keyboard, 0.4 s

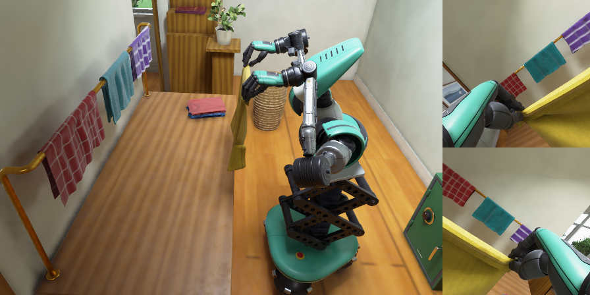R 119 507 1297, -58 82 3, -82 -58 4, 0, tips 14 38 125, 23 50 126, 2 48 126, -13 47 121, -28 49 109. L 102 507 1004, -56 82 2, 82 57 -5, 0, tips 14 -39 125, 24 -50 126, 4 -51 126, -12 -47 122, -27 -48 109. Base. Camera 1737, 1 59 81, 100 -2 0

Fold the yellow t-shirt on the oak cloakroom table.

R> f6 l1 L> f6 l1
